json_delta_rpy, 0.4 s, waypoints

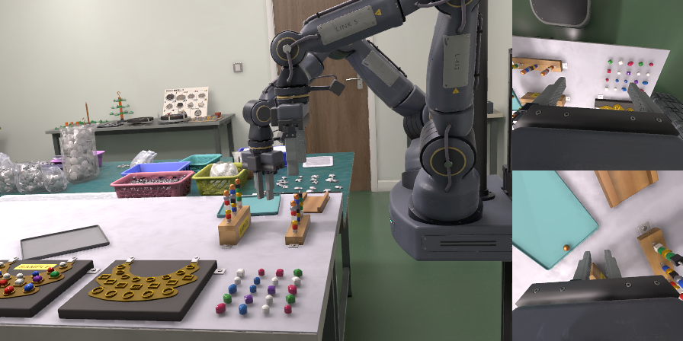R 506 -13 923, 0 0 -100, -88 47 0, 23. L 363 330 1079, 0 0 -100, 0 100 0, 110. Base. Camera 208 1390 1297, 22 -95 -21, -98 -20 -8

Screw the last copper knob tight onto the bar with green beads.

{"right": {"position": {"x": 50.9, "y": -30.6, "z": -21.6}, "rotation": {"roll": 0.2, "pitch": 0.0, "yaw": 28.5}}, "left": {"position": {"x": -0.1, "y": 0.1, "z": 0.0}, "rotation": {"roll": 0.1, "pitch": 0.0, "yaw": 0.0}}, "base": {"forward": 0.1, "left": 0.0, "turn_left": 0.0}}
